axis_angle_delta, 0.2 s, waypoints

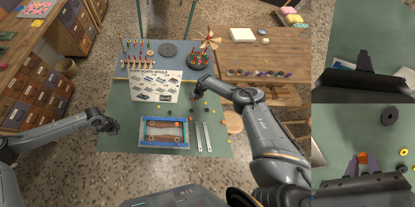R 543 -418 863, 0 0 -100, -24 -97 0, 29. L 384 232 952, 0 0 -100, 100 1 0, 0. Base. Head -12 67. Camera 217 -12 1706, 38 -8 -92, -20 -98 0

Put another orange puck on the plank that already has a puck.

right position: -1.1 3.1 2.9; rotation: 0.52 0.85 0.04 0.2; gripper: 0.0
left position: 0.0 0.0 0.0; gripper: 0.0
base: 0.0 0.0 0.0
